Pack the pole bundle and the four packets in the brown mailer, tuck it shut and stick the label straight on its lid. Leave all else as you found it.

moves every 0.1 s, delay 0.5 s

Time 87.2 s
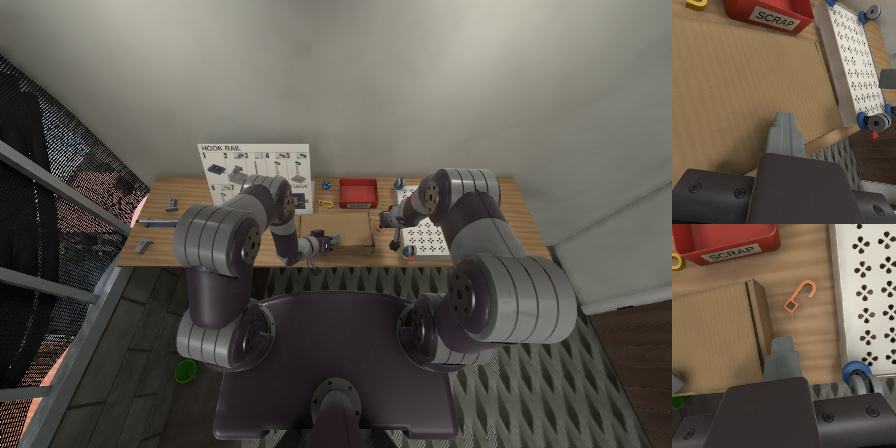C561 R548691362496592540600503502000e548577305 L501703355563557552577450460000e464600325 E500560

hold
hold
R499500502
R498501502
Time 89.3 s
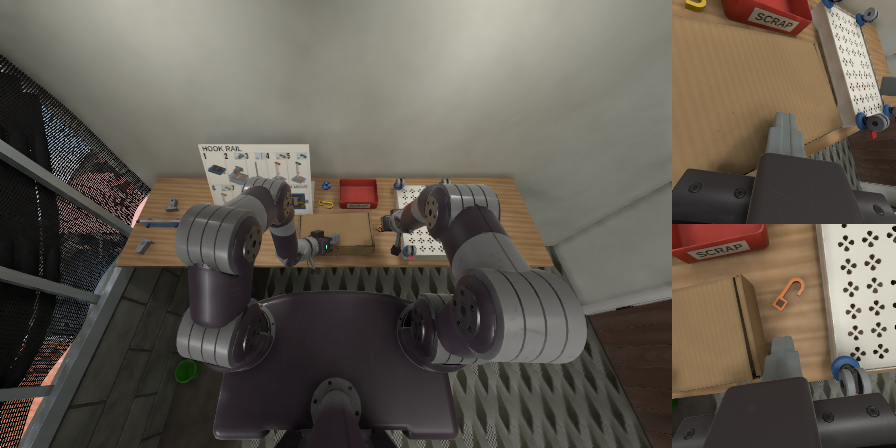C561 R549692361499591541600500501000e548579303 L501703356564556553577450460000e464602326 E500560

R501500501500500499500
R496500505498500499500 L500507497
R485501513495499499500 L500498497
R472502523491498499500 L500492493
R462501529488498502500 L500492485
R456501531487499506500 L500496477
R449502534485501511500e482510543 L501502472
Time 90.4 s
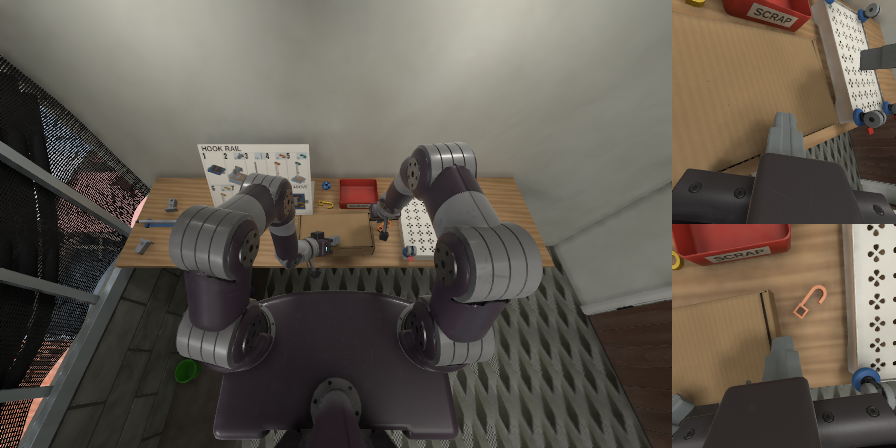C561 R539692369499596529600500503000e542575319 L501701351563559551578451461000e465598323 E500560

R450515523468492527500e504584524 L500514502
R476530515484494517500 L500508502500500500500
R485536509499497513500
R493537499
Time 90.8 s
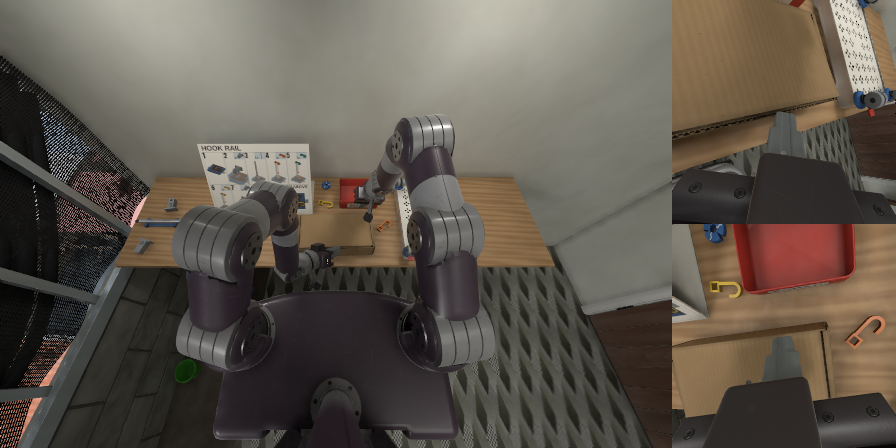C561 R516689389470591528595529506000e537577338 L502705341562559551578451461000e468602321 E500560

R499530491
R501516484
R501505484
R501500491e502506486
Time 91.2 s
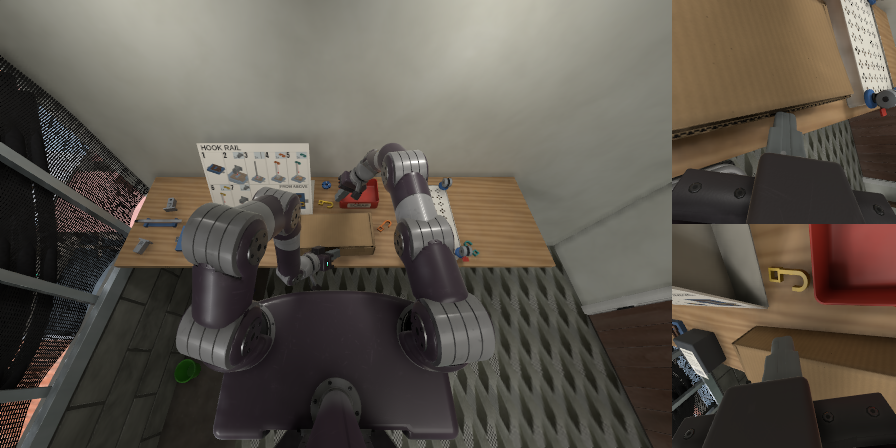C561 R502699395446584498584554501000e538602343 L502709341562559552578451462000e468606320 E500560

Re502513486
Re502515486
Re502515486
Re502515486
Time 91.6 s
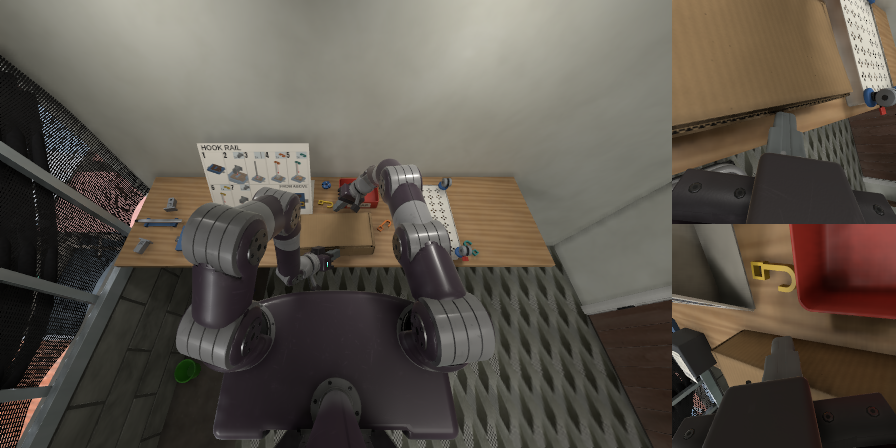C561 R501710390443582499582557502000e538612344 L502708342562559552578451462000e468606321 E500560

Re502515486
Re502515486
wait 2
R500499498 L500498504
L500498509500501500500
L500498511
L499499511
hold
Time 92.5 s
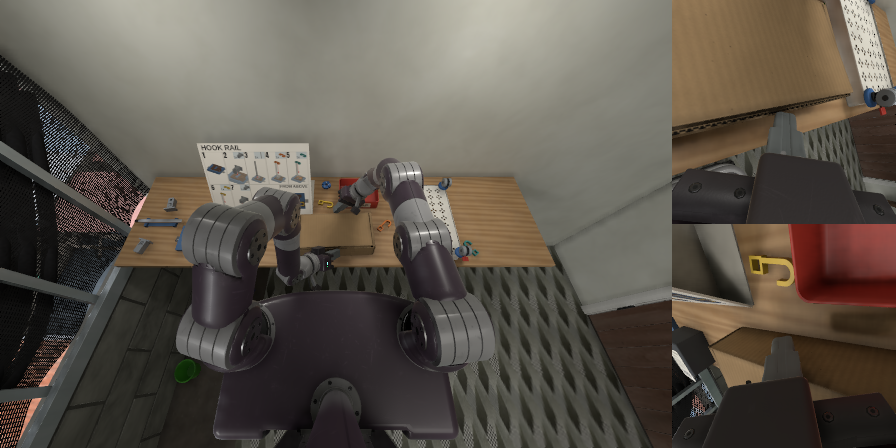C561 R501710390443582499582557502000e538611344 L502708342562559552578451462000e468606321 E500560

L500499505
hold
hold
L501499499
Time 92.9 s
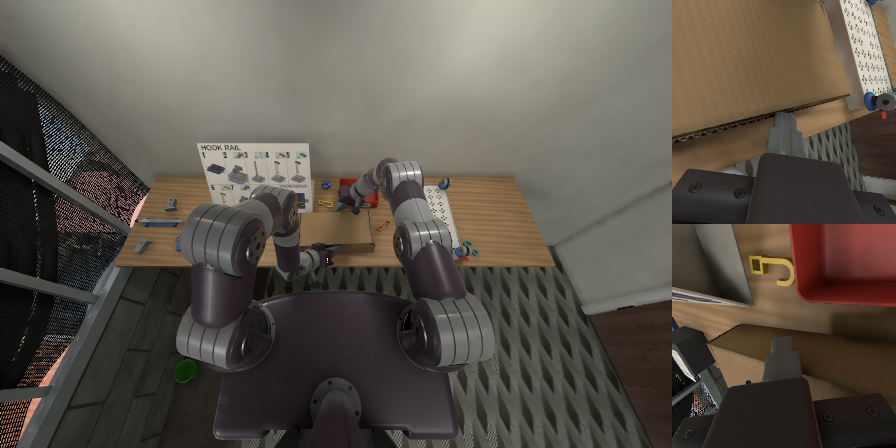C561 R501710390443582500582557502000e538611344 L502708345563559551578451461000e467605322 E500560

L501498496
L501496496501499500500
L500494499
L500495504
L500497508
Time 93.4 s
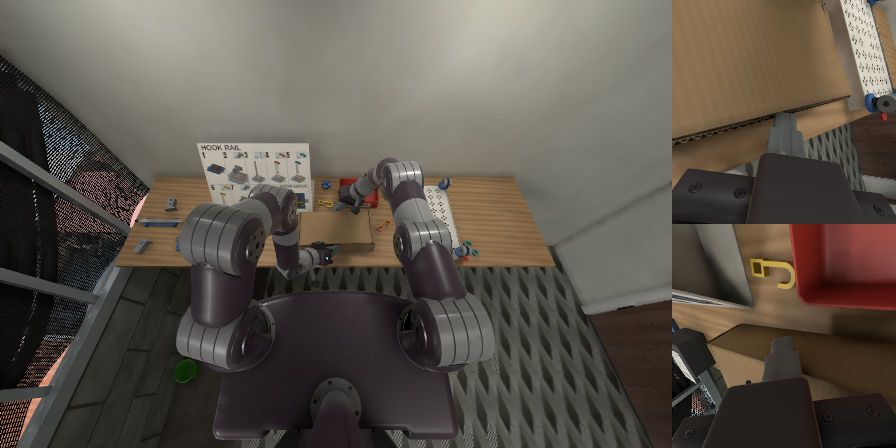C561 R501710390443582500582557502000e538611344 L502708346563559550578451461000e466605322 E500560

L500498507
L500498505
L500495504
L500491504
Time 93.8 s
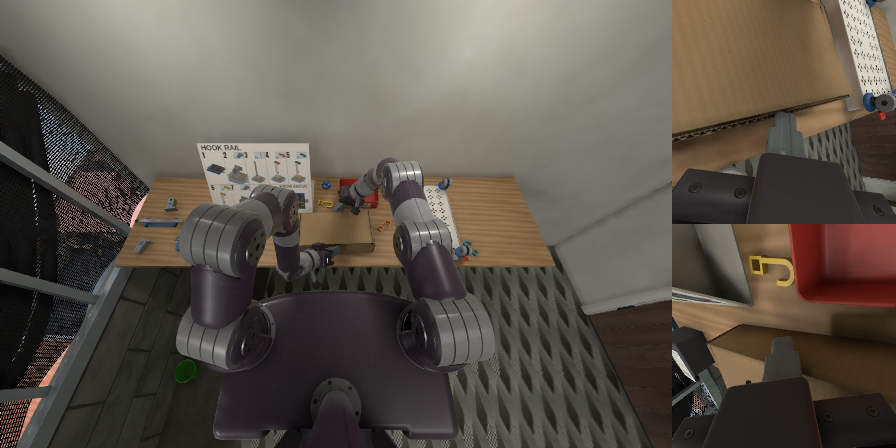C561 R501710390443582499582557502000e538611344 L502707345562559551578451462000e467604322 E500560

L501488504
L501486505
L501486505
L500487506
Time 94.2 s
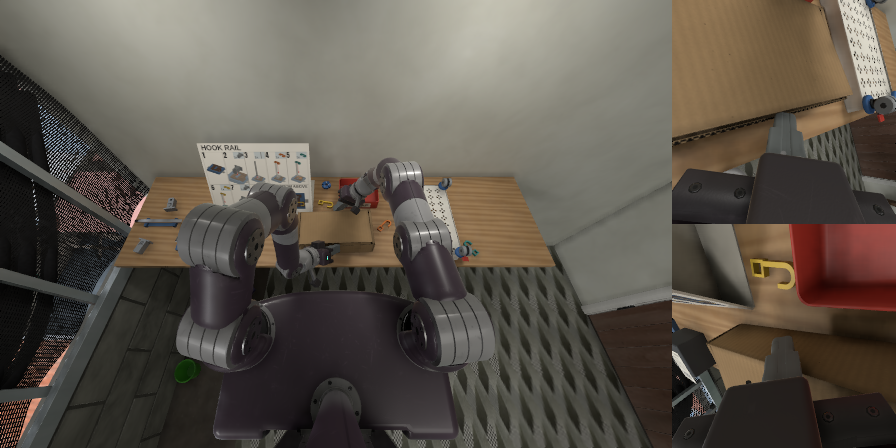C561 R501710390443582500582557502000e538611344 L502707346563559551578451461000e467603322 E500560

L500491505
hold
L501499503
hold
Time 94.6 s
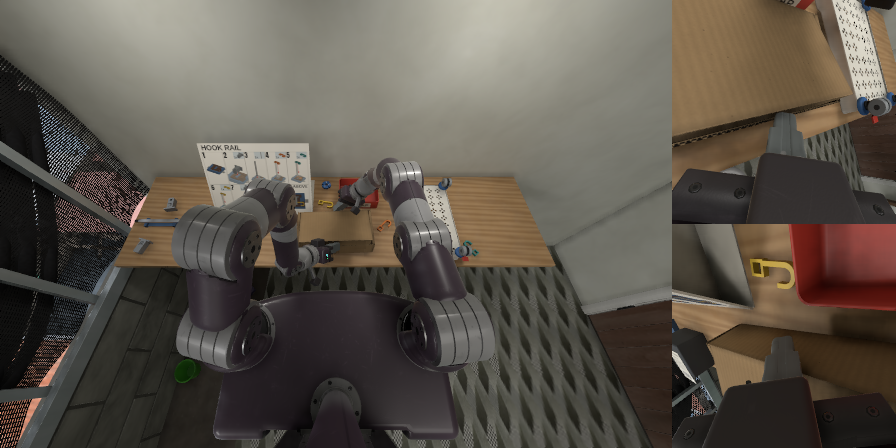C561 R501710390443582500582557502000e538611344 L502703346563559551578451462000e467599321 E500560

L501498503
L501494504
L501490505
L500488506
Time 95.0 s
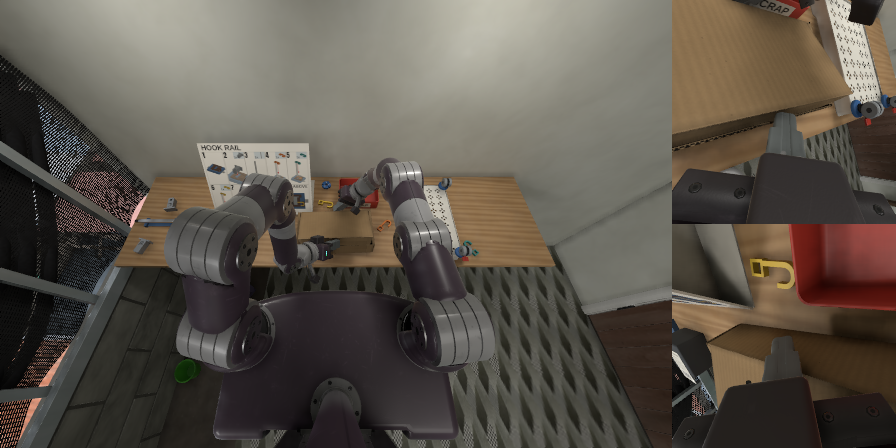C561 R501710390443582500582557502000e538611344 L502699347563559551578451461000e466596321 E500560

L500487506
L500487507
L500488507
L500489508
L500490508
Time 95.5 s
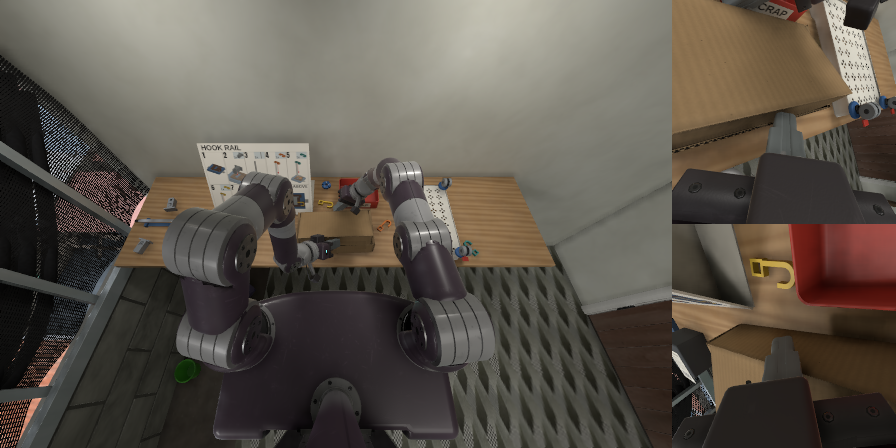C561 R501710390443582500582557502000e538611344 L502697348563559551578451461000e466593321 E500560

L500490509
L500491507
L500489498
R500498497 L497487489501501499516
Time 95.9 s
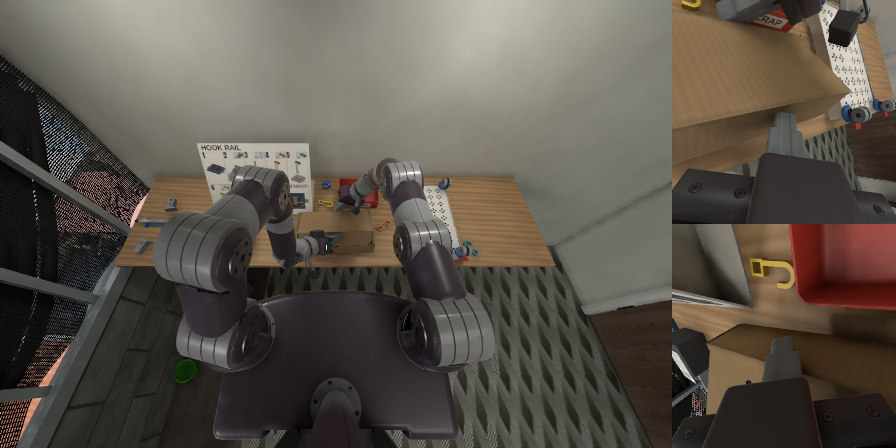C561 R501710390443582500582557502000e538611344 L502692349563559551578451461000e465589320 E500560

R502491503 L486487486500506495500
R506481510 L472487486500512491500
R516470509 L461486488500516488500
R526462504 L454486488500519487500
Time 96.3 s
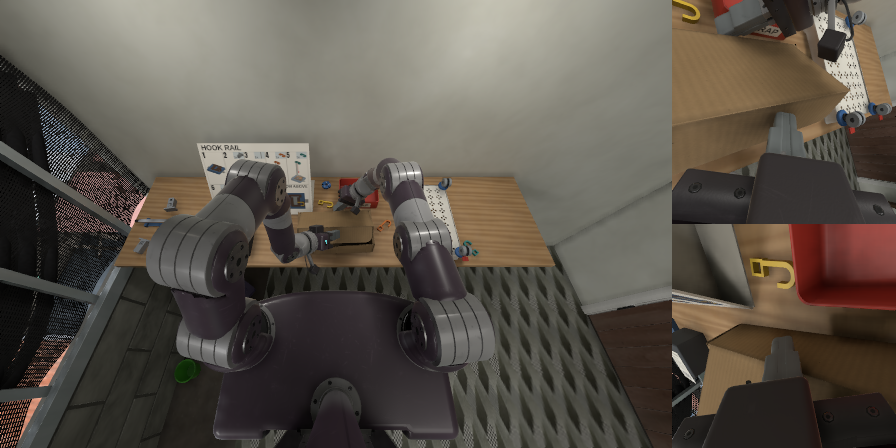C561 R501710390443582500582557502000e538611344 L501688351563559551578451461000e464584319 E500560

R535462497502500498500 L452488490501521486500
R542466491504501495500 L453493492501521485500
R546475485507502491500 L456504499500522485500
R549482481510503488500 L458514506500522485500
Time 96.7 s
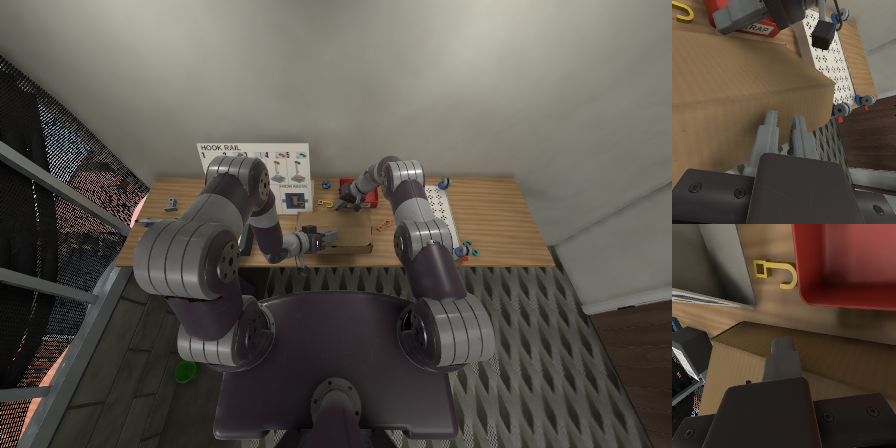C561 R502706392443582499582557502000e538610344 L495683347570554546571446455016e454582320 E500560

R550486478511503486500 L462521512500521486500
R549487476511503486500 L469524513500519487500
R543490473511503486500 L484522507499513492500
R537493469511503486500 L500519502500506496500
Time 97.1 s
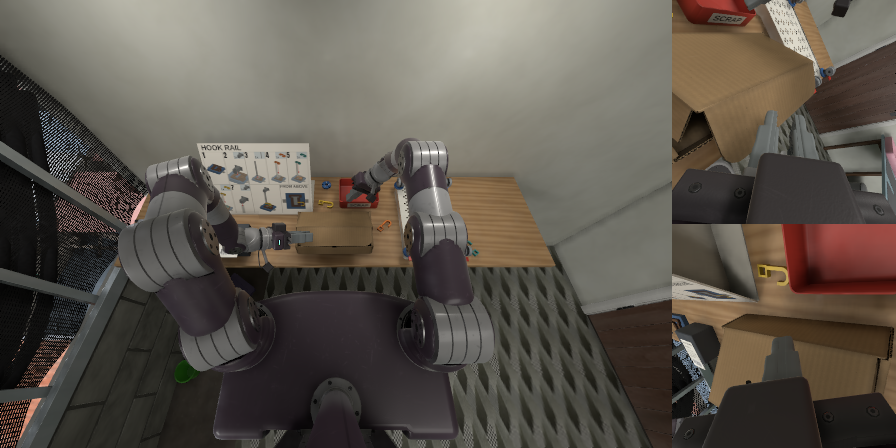C561 R516692391446584503584554503000e547592343 L477678343589538524544436437016e427587322 E500560

R528496464510503487500 L506513500500502499500
R518501461508503489500
R511504460507503489500
R507506457508503489500
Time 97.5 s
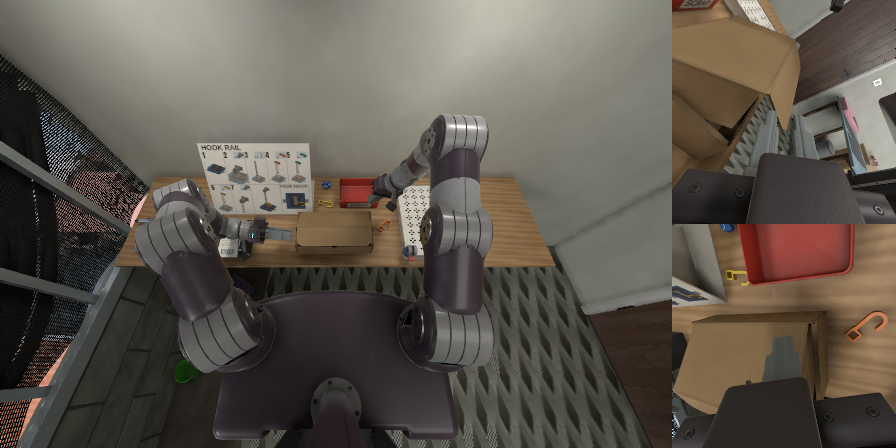C561 R538684382464591521593536506000e556570334 L459687348598516492506430429016e417616328 E500560

R506507452509503488500
R507507455508502488500
R506505464506502490500
R504503479503502494500
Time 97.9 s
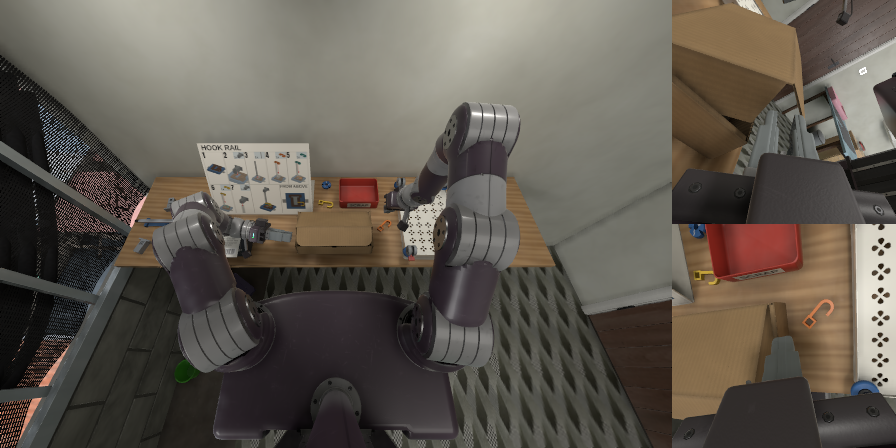C561 R547683370478591534597521506000e556565328 L460691349598515488502429429016e417621329 E500560

R502501491501501497500
hold
hold
Re501501487
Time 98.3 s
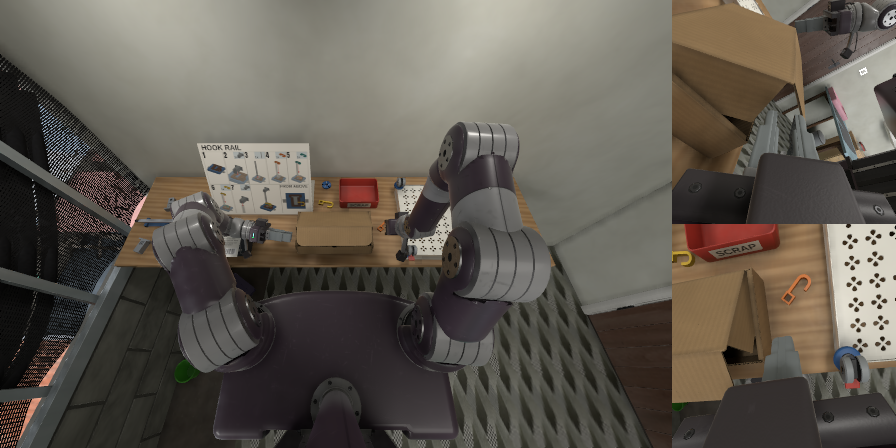C561 R549686351495588547600504504000e551567318 L460691349598515489502429429016e418621329 E500560

hold
Re500500492 L501498498499500500508e500501499
L502496499493499499500
L502494499487499498500
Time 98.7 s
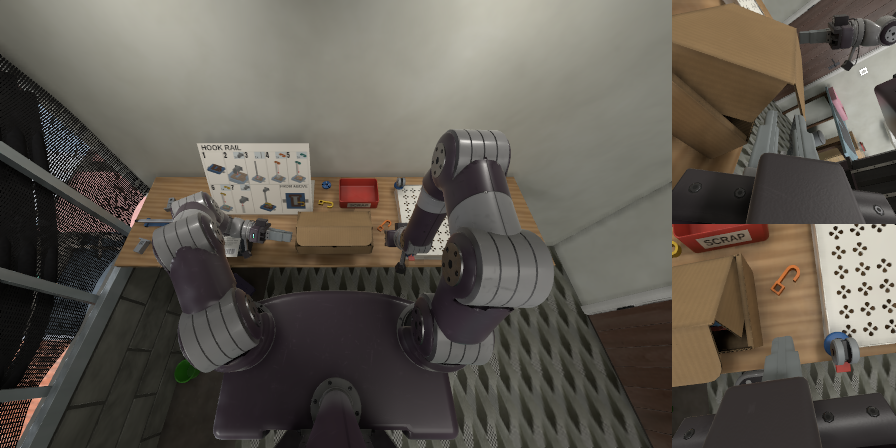C561 R549686347499587549600500503000e550567317 L460692349598515489503429429016e418621329 E500560

L502492499483499498500
L503492499481499498500
L504492499481498497500
L507494498484498497500
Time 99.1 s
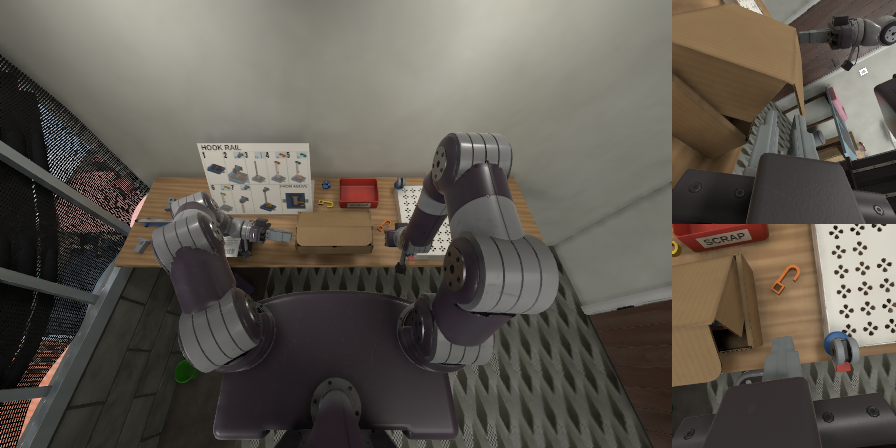C561 R549686347499587549600500503000e550566315 L461690349598514489503428431024e418620329 E500560

L514496497491499499500
L521498496497500500500
L523499496
L519500496
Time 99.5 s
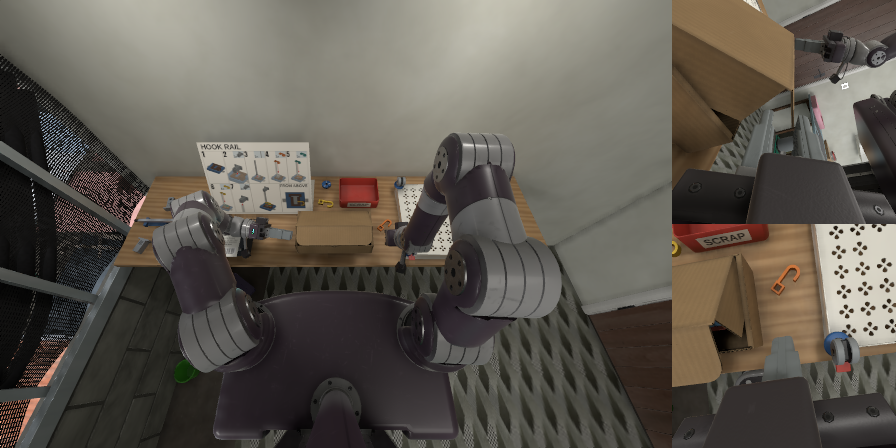C561 R549685347499587549600500503000e550566315 L461688349599509488502415448024e418620329 E500560

L510500498500500500500
hold
hold
L500499499500500500476
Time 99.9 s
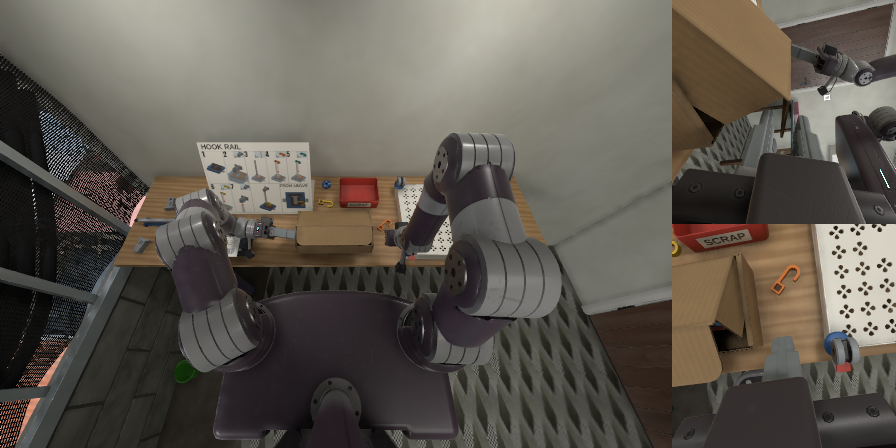C561 R550685347499587549600500503000e550566315 L467686348599505488500408462024e421620331 E500560

hold
hold
hold
hold
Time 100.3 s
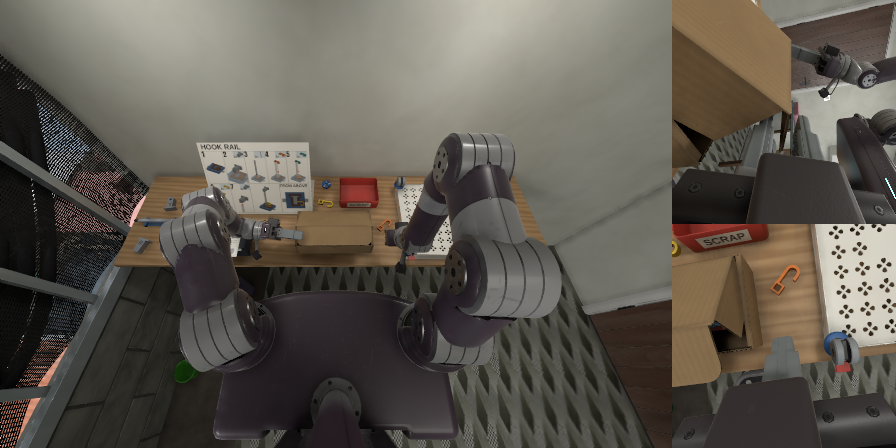C561 R549685347499587549600500503000e549566315 L471687348599505488500407462024e423619332 E500560

hold
L501496499494500500500
L501494499488500500500
L501492500485500499500
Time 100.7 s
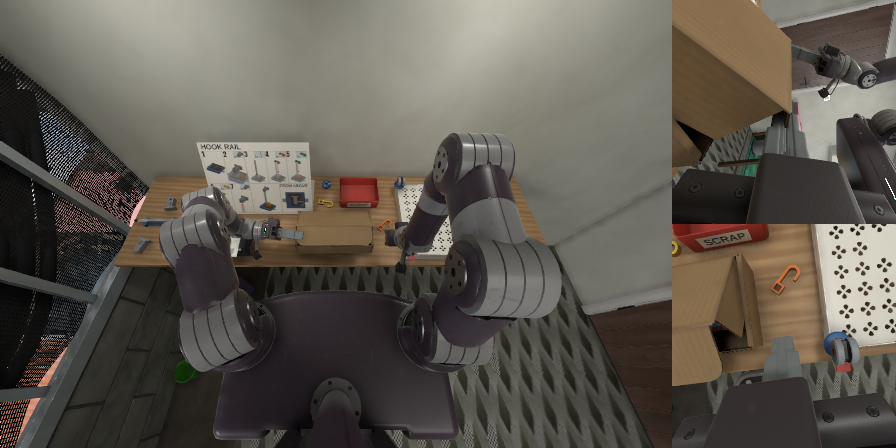C561 R549685347499587549600500503000e550566315 L471687348599505488500407462002e423619332 E500560

L500491501483500499500
L500490501482500500500
L500490501482500500500
L500489502482500499500
L500489502482500499500
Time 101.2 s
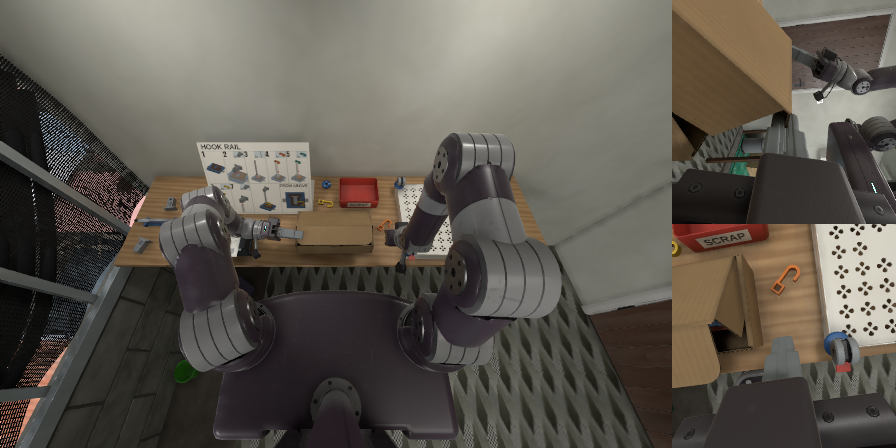C561 R549685347499587549600500503000e550566315 L472685348599503487500403476002e424619332 E500560

L501490502482500499500
L501490503482500499500
L500490504482500500500
L500491504482500500500
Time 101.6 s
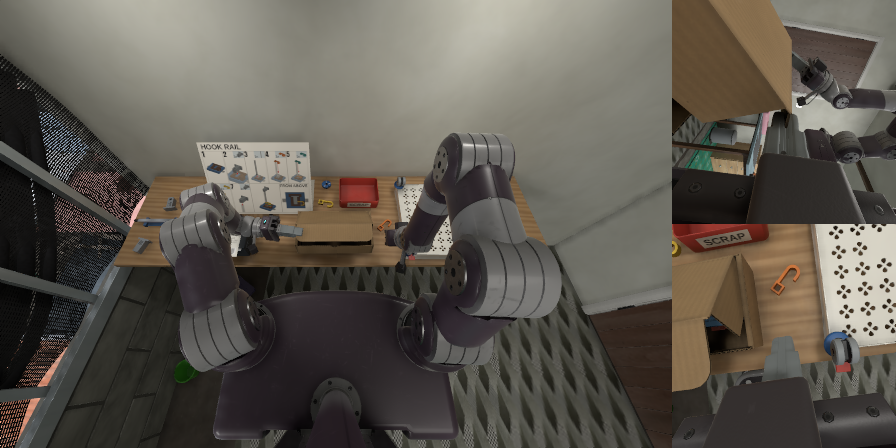C561 R549685347499587549600500503000e550566315 L471681348599500487500400499002e423617333 E500560

L500491504482500499500
L500491504482500499500
L500491504482500499500
L501492504483500500500
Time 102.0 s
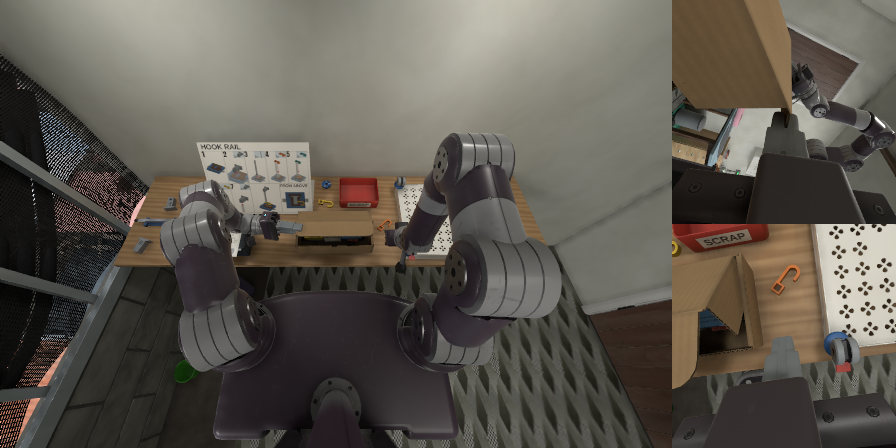C561 R549685347499587549600500503000e550566315 L471677350599496488500404529002e424615334 E500560

L501493504484500500500
L500494503487500499500
L500496502492500499500
hold
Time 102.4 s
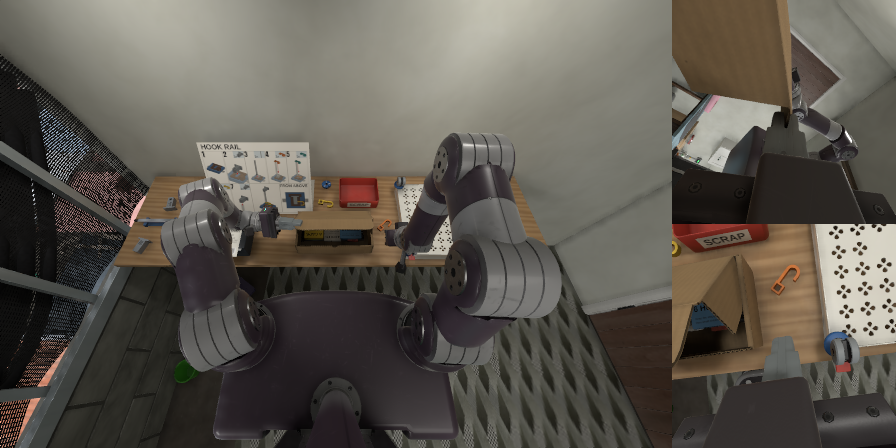C561 R549685347499587549600500503000e550566315 L471674352599493489500413550002e424615334 E500560

hold
hold
R489503497503500500500
R475507495506500500500
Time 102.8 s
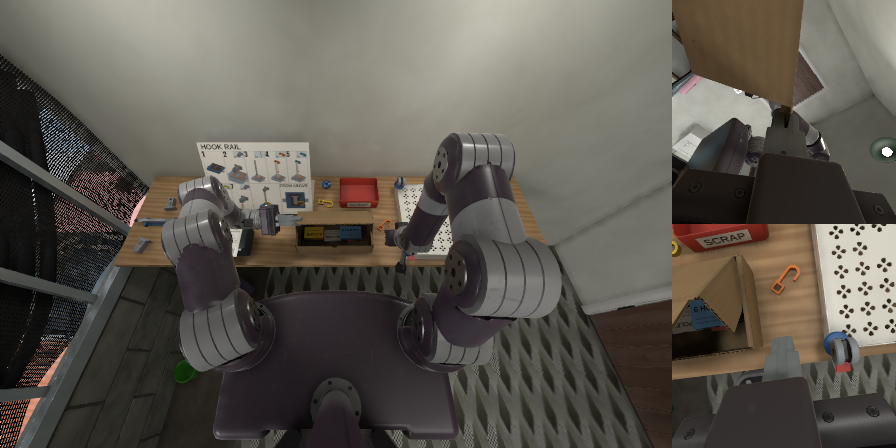C561 R549685347499587549600500503000e550566315 L471672354599491490500426567002e424614335 E500560

R462511494509501500500
R455513494510501501500
R450514497509501501500
R449513502507500501500
R449513508
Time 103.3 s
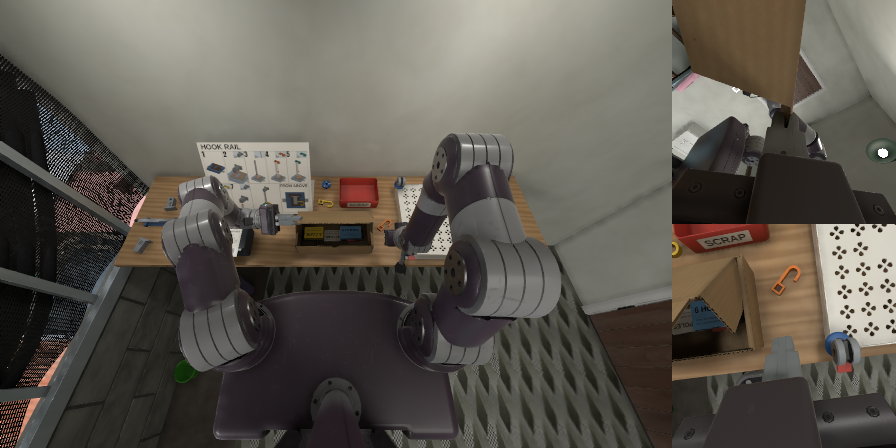C561 R548686347499587550600500503000e548567315 L471672355599491490499426568002e423614335 E500560

R450512513
R450512516 L501499499
R452511516
R460509512
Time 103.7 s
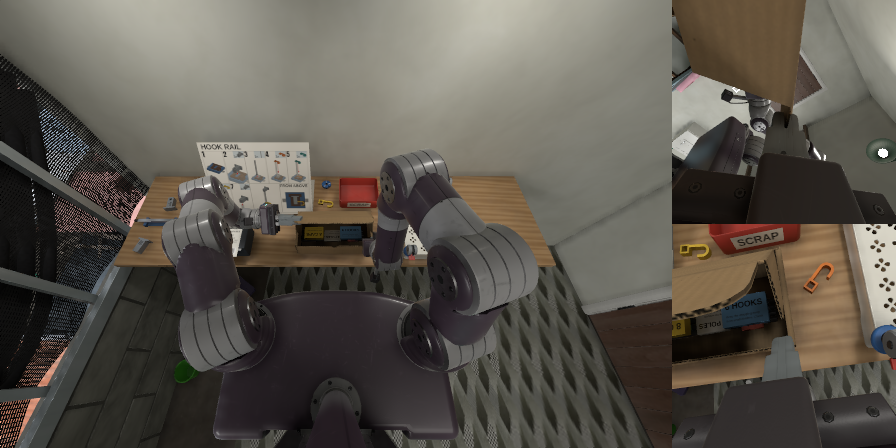C561 R530692346500580560600500501000e528577315 L471671355599491490500426568002e424614335 E500560

R472506508
R485502504
hold
hold
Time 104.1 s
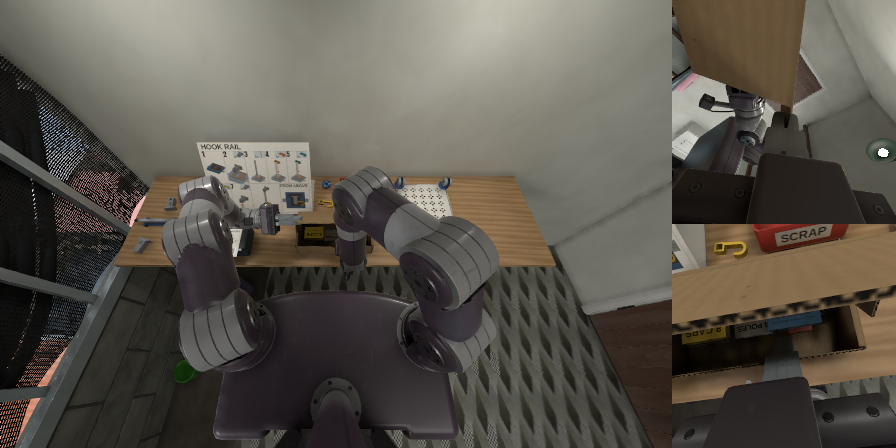C561 R506698352500578563600500501000e507585311 L472671354599490490499426568002e424614335 E500560

hold
R501499500501500500500
hold
R501503503
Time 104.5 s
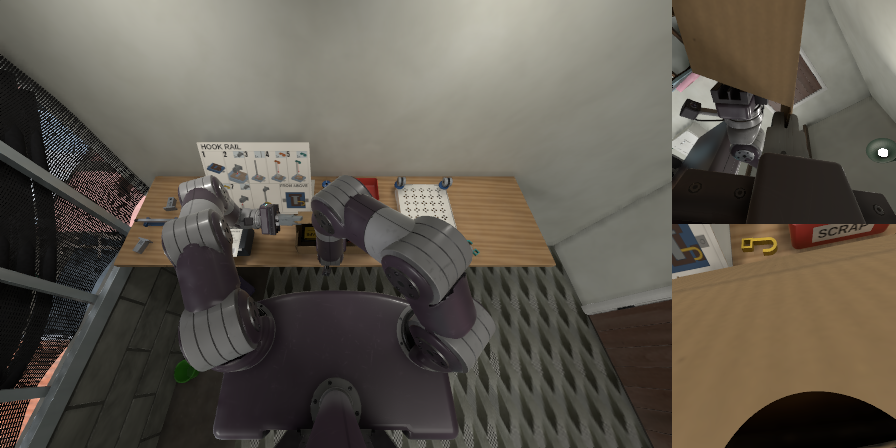C561 R496700356499578563600500501000e503587310 L472671354599490490499426568002e424614335 E500560

R501510509
R502516515
R502520518
R502521518
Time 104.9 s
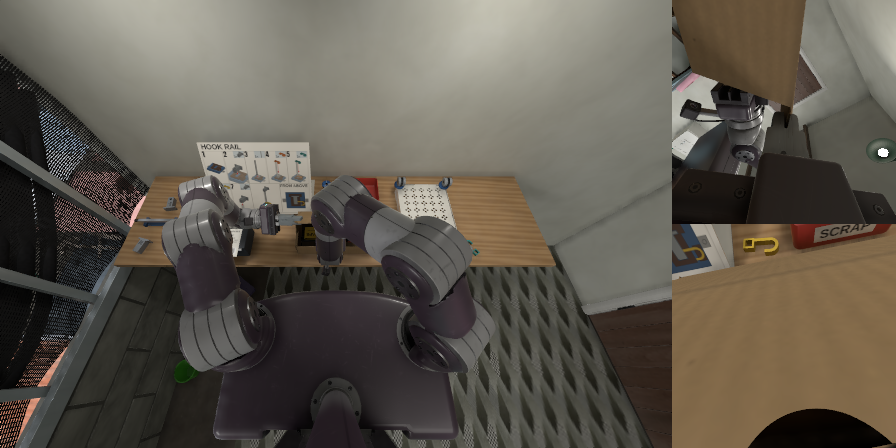C561 R495700356499578563600500501000e503587310 L472671354599490490500426568002e424614335 E500560

R501520519
R501519518
R501518516500501500500
R502516511
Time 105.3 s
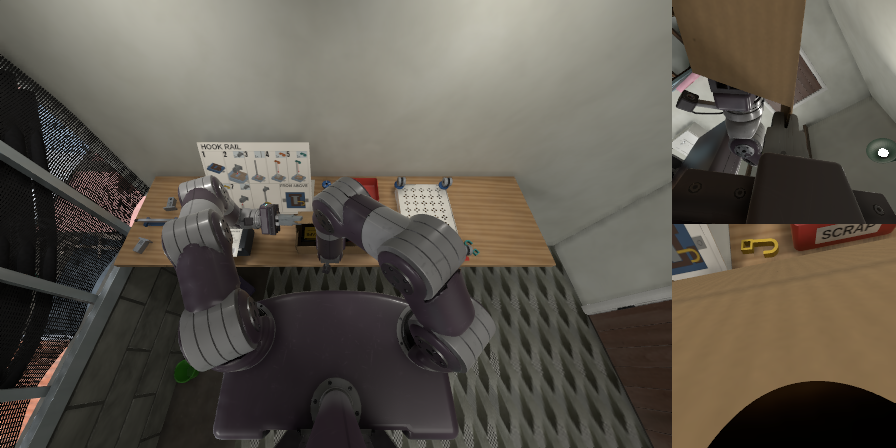C561 R496704360499577563600500501000e503592313 L472671354599490490499426568002e424614335 E500560

R501512505
R501508500
hold
hold
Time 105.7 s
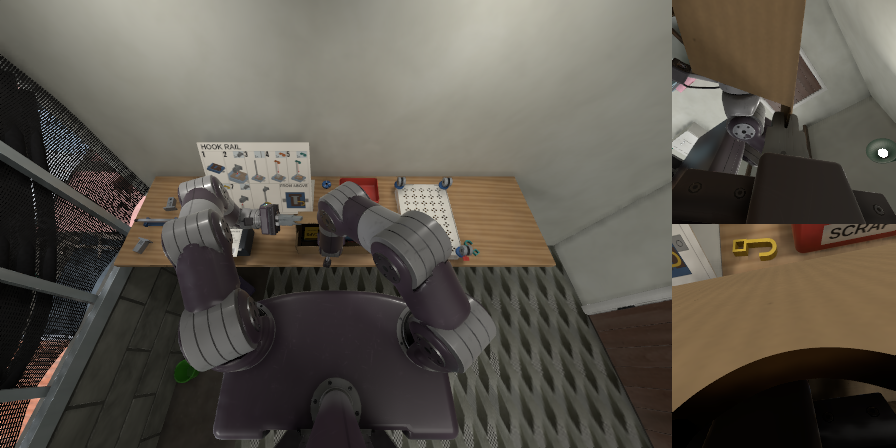C561 R496715369500577563600500501000e505604319 L472671354599491490499426568002e424613335 E500560

R503506498
R505505499
R508505499
R509505499499500500500
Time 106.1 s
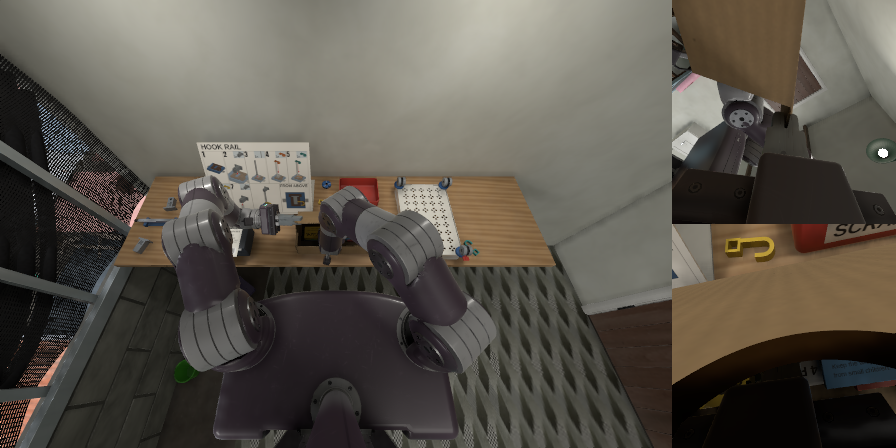C561 R496718372500577564600500500000e505607320 L471672355599491491499426568002e424614335 E500560

R508505498
hold
hold
hold
